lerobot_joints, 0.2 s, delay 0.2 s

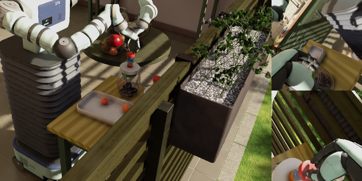R joints 80 15 -53 91 77 -114 99, 498 99 258, 0 0 -100, 96 29 0, 14, tips 13 26 105, 18 52 106, 3 54 105. L joints 113 71 -126 102 -37 57 70, 433 217 205, 0 0 -100, 23 97 0, 50, tips 12 -8 105, 18 -70 105, 4 -71 106. Torso joints 270. Base. Camera 1127 -1040 939, -37 73 -58, 86 50 8
{"right_j1.pos": 80.4, "right_j2.pos": 14.9, "right_j3.pos": -53.2, "right_j4.pos": 91.1, "right_j5.pos": 77.2, "right_j6.pos": -113.8, "right_j7.pos": 98.9, "right_grip.pos": 17, "right_thumb_x.pos": 12.8, "right_thumb_y.pos": 26.4, "right_thumb_z.pos": 104.5, "right_index_x.pos": 17.9, "right_index_y.pos": 52.3, "right_index_z.pos": 105.6, "right_middle_x.pos": 3.2, "right_middle_y.pos": 53.5, "right_middle_z.pos": 105.5, "left_j1.pos": 112.9, "left_j2.pos": 71.3, "left_j3.pos": -126.2, "left_j4.pos": 102.2, "left_j5.pos": -37.4, "left_j6.pos": 56.6, "left_j7.pos": 69.6, "left_grip.pos": 62, "left_thumb_x.pos": 12.5, "left_thumb_y.pos": -8.1, "left_thumb_z.pos": 104.6, "left_index_x.pos": 17.9, "left_index_y.pos": -70.5, "left_index_z.pos": 105.5, "left_middle_x.pos": 3.8, "left_middle_y.pos": -70.7, "left_middle_z.pos": 105.5, "t1.pos": 269.8, "forward.pos": 0.0, "left.pos": 0.0, "turn_left.pos": 0.0}

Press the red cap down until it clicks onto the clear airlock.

{"right_j1.pos": 79.3, "right_j2.pos": 14.9, "right_j3.pos": -53.8, "right_j4.pos": 91.2, "right_j5.pos": 75.7, "right_j6.pos": -112.5, "right_j7.pos": 98.3, "right_grip.pos": 17, "right_thumb_x.pos": 12.7, "right_thumb_y.pos": 26.7, "right_thumb_z.pos": 104.5, "right_index_x.pos": 17.9, "right_index_y.pos": 52.6, "right_index_z.pos": 105.5, "right_middle_x.pos": 3.3, "right_middle_y.pos": 53.4, "right_middle_z.pos": 105.2, "left_j1.pos": 112.8, "left_j2.pos": 71.3, "left_j3.pos": -126.2, "left_j4.pos": 102.1, "left_j5.pos": -37.4, "left_j6.pos": 56.6, "left_j7.pos": 69.6, "left_grip.pos": 62, "left_thumb_x.pos": 12.2, "left_thumb_y.pos": -8.0, "left_thumb_z.pos": 104.5, "left_index_x.pos": 17.8, "left_index_y.pos": -69.7, "left_index_z.pos": 105.7, "left_middle_x.pos": 3.8, "left_middle_y.pos": -70.9, "left_middle_z.pos": 105.5, "t1.pos": 269.8, "forward.pos": 0.1, "left.pos": -0.1, "turn_left.pos": 0.0}
